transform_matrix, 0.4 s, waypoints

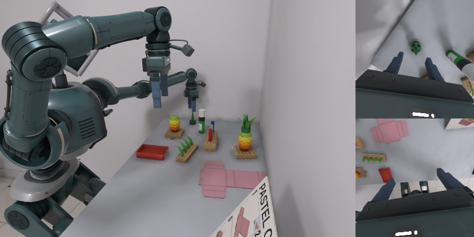R 403 -107 358, 0 0 -100, 0 -100 0, 110. L 455 573 102, 1 1 -100, 38 -92 -1, 58. Base. Camera 527 -745 535, -11 93 -35, 99 11 -3
right matrix: 1.000 -0.002 0.000 0.403 -0.002 -1.000 0.001 -0.107 0.000 -0.001 -1.000 0.358; gripper: 0.110
left matrix: 0.924 0.382 0.010 0.455 0.382 -0.924 0.011 0.573 0.013 -0.007 -1.000 0.102; gripper: 0.058
base: 0.000 0.000 0.000

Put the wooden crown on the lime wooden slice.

left matrix: 0.924 0.382 0.017 0.458 0.382 -0.924 0.005 0.571 0.017 0.002 -1.000 0.016
